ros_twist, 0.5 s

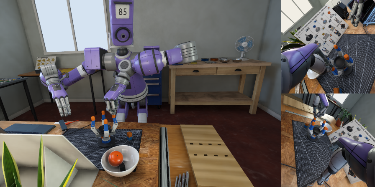R 415 -258 171, 0 -1 -100, 70 71 0, 96, tips 15 -12 123, 21 106 124, 4 106 125, -13 107 122. L 449 10 174, 1 -1 -100, -88 48 -1, 0, tips 14 -40 124, 23 -46 124, 6 -47 123, -10 -41 60. Base. Camera 1081 223 479, -94 -11 -32, -11 99 -4

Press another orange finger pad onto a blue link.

right_twist: {linear: {x: 0.000, y: 0.000, z: 0.000}, angular: {x: 0.00, y: 0.00, z: 0.00}}
right_gripper: {position: 0.096}
right_thumb: {thumb_x: 0.000, thumb_y: 0.000, thumb_z: 0.000}
right_index: {index_x: 0.000, index_y: 0.000, index_z: 0.000}
right_middle: {middle_x: 0.000, middle_y: 0.000, middle_z: 0.000}
right_ring: {ring_x: 0.000, ring_y: 0.000, ring_z: 0.000}
left_twist: {linear: {x: 0.038, y: -0.013, z: 0.065}, angular: {x: 0.00, y: 0.00, z: 0.00}}
left_gripper: {position: 0.000}
left_thumb: {thumb_x: 0.001, thumb_y: -0.002, thumb_z: -0.001}
left_index: {index_x: -0.002, index_y: 0.005, index_z: -0.001}
left_middle: {middle_x: 0.000, middle_y: 0.000, middle_z: 0.000}
left_ring: {ring_x: 0.000, ring_y: -0.002, ring_z: -0.007}
cmd_vel: {linear: {x: 0.000, y: 0.000}, angular: {z: 0.000}}
